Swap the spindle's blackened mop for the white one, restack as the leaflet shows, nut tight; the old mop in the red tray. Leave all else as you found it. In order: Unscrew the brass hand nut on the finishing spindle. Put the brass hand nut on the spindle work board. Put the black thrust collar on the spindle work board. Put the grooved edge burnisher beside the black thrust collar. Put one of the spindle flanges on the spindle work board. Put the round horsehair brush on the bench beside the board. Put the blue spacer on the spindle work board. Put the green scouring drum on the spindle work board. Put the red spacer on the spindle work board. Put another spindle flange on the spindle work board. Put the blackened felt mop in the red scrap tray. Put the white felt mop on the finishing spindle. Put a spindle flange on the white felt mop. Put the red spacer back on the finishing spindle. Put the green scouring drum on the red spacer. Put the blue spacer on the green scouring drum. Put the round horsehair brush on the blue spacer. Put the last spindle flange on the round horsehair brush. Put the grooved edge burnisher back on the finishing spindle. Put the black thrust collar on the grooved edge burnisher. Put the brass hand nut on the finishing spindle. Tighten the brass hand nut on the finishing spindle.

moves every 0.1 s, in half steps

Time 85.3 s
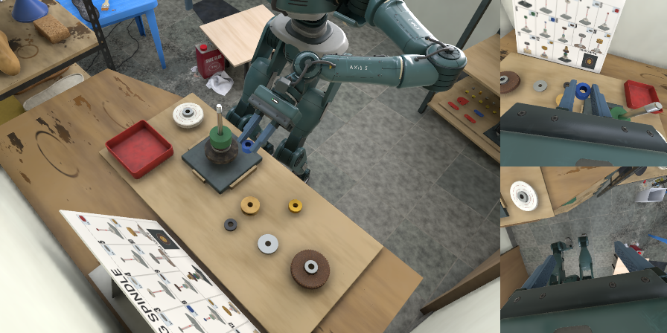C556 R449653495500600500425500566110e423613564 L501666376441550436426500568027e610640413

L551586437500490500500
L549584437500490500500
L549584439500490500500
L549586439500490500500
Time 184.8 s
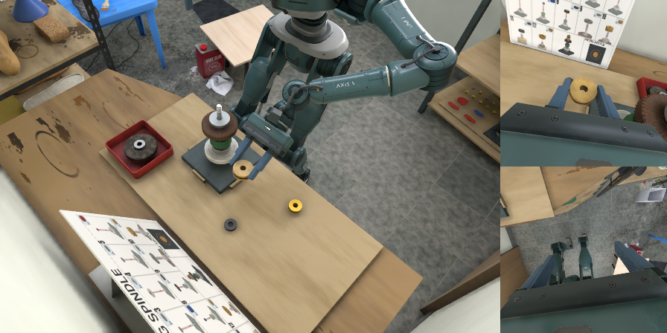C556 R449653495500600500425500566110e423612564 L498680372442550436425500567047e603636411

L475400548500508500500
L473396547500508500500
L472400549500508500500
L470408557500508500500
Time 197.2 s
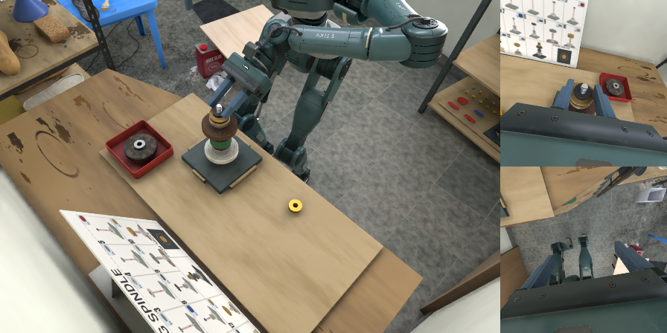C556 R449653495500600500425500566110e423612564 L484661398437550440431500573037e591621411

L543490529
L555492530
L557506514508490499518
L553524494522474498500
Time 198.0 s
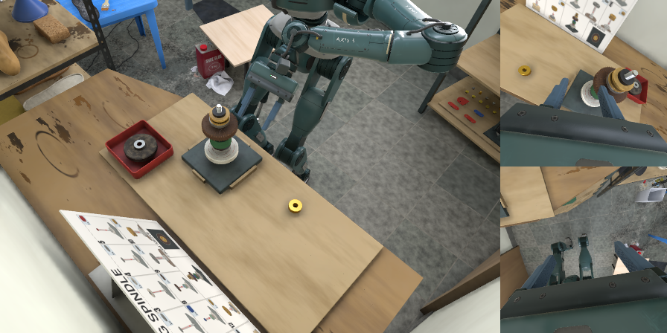C556 R449653495500600500425500566110e423612564 L506671395458569440411485544056e602625412

L549558443541452496500
L549558443541452496500
L549562441541452494500
L549560441541450494500
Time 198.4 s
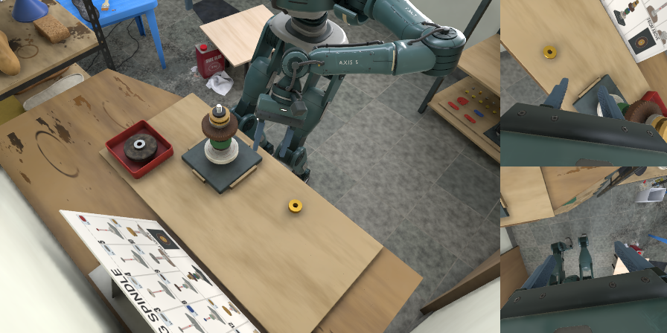C556 R449653495500600500425500566110e423612564 L516684383480586453402480505056e602627412

L549560443541450496500
L546558445541452496500
L547558443543452497500
L544556444541452496500
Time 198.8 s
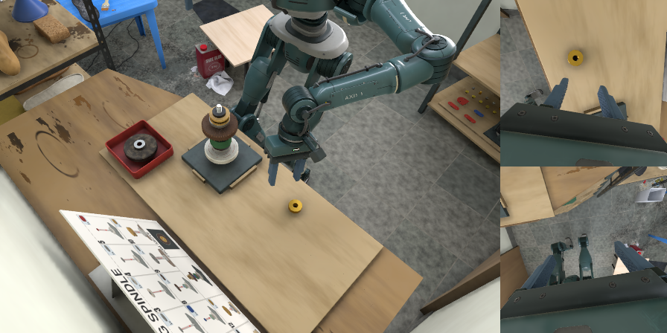C556 R449653495500600500425500566110e423612564 L525695373494596474406486469056e599632410

L542550450537456496500
L532538461528466497500
L521524474518478498500
L509510487506490499500
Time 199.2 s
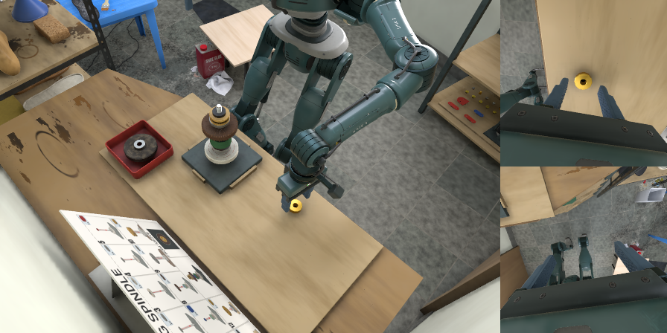C556 R449653495500600500425500566110e423612564 L533705363500600500420500440056e592637409

hold
hold
L500500500
L500508500500500500491
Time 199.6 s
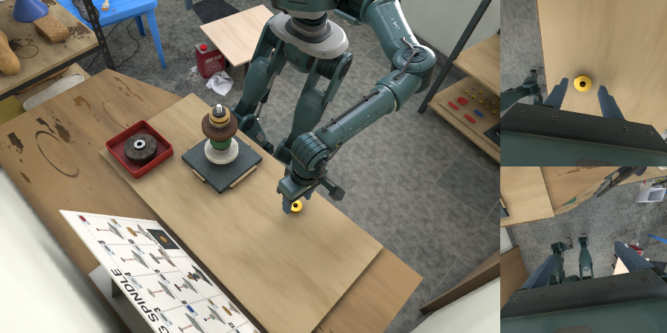C556 R449653495500600500425500566110e423612564 L533705362500600500421500439056e591637409

L500520500e494502499
L500528502e496506500
L500528504e496506500
L500522504
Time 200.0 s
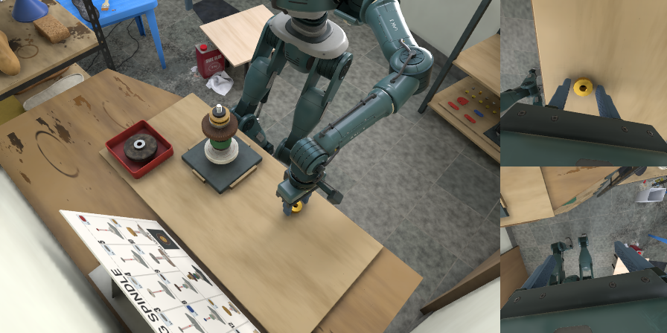C556 R449653495500600500425500566110e423612564 L533710363500600500421500439047e591638409

L500510502
hold
hold
L500500498500500500482
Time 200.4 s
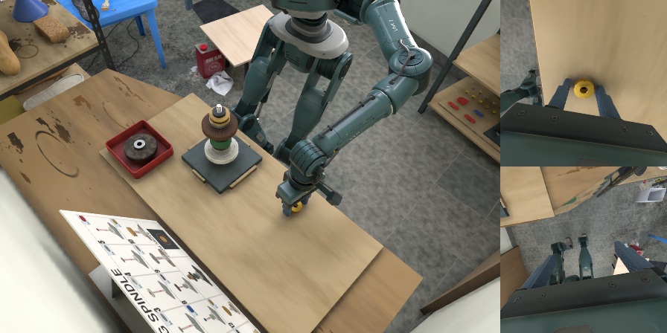C556 R449653495500600500425500566110e423612564 L533711363500600500421500439047e591638409

hold
hold
hold
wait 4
L500486502
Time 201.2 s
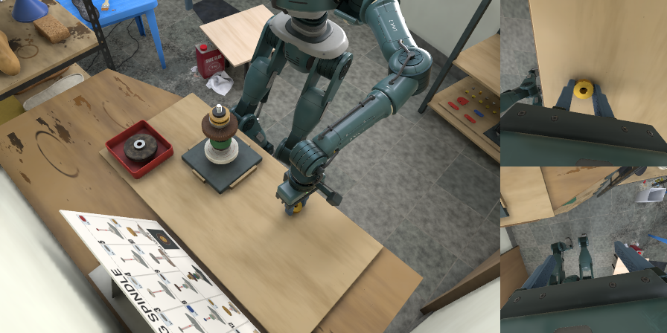C556 R449653495500600500425500566110e423612564 L533711363500600500421500439033e590638409

L498468502500496500500
L494446503500476500500
L489434507500452500500
L482428514500426500500
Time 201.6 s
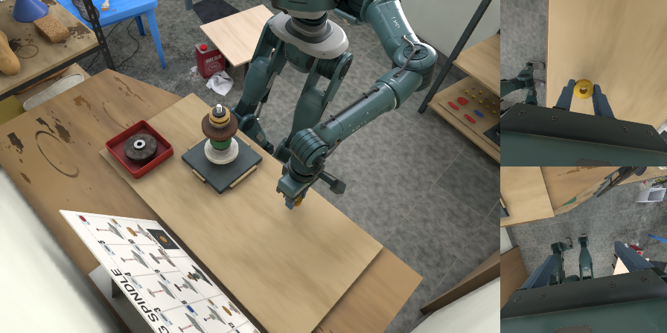C556 R449653495500600500425500566110e423612564 L532703363500600500428500430033e592635409

L478428520500406500500e494466501
L469430525500396500500e490464503
L467434527500396500500e484466502
L463434530500394500500e483466504
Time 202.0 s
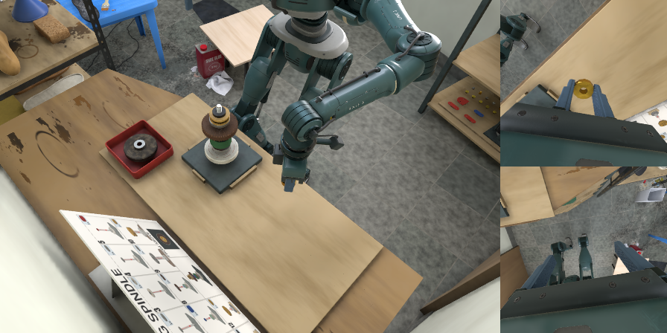C556 R449653495500600500425500566110e423612564 L526687369500600500498500400033e590628409

L464436530500396500500e479466504
L463436530500396500500
L464438530500394500500
L463436530500396500500
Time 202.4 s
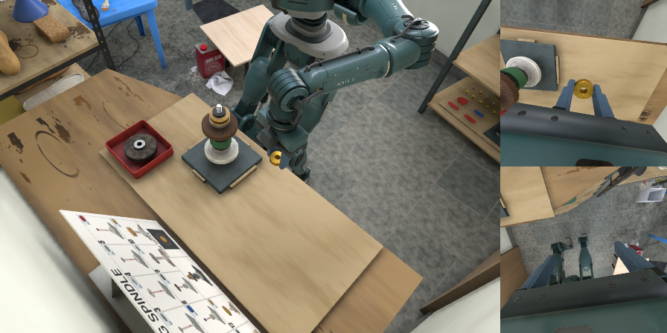C556 R449653495500600500425500566110e423612564 L519673375500600500568500427033e585621410

L463436530500396500500e473462511
L460436532500394502500e470458513
L462440532500396502500e470462513
L458448536500396500500e464466514
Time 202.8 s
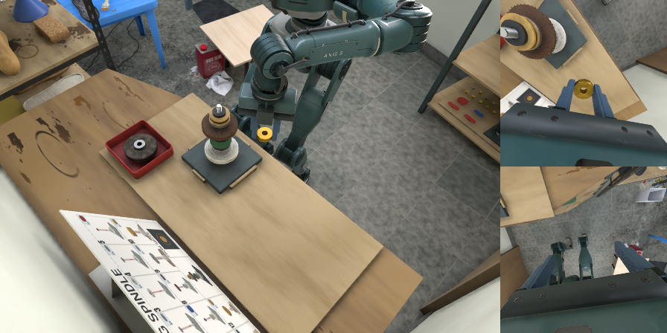C556 R449653495500600500425500566110e423612564 L511660382500600500600500494033e579613413

L451454539500394500500e458468516
L445466544500394500500e456472517
L442476548500396500500e458474520
L442486548500396502500e456478517
